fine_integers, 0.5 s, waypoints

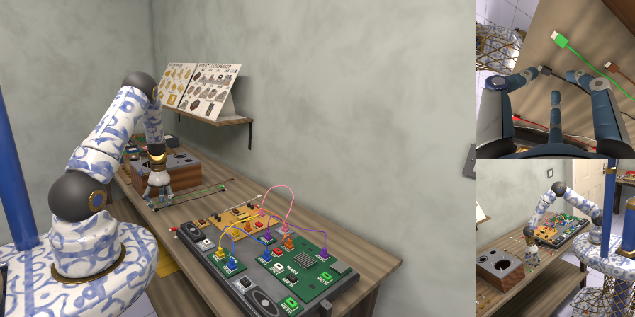R 373 362 34, -1 0 -100, 100 4 -1, 45, tips 0 -39 146, 22 13 148, -22 13 148. Base. Camera 17 -637 588, 57 75 -33, 80 -60 2
37264,36213,3368,-21732,-22580,27,4488,0,-3929,14646,2248,1309,14779,-2250,1307,14786,0,0,0

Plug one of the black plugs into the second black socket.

37407,36326,1389,-21717,-22596,-6,2782,0,-3972,14708,1029,570,14667,-1031,568,14675,15,5,2
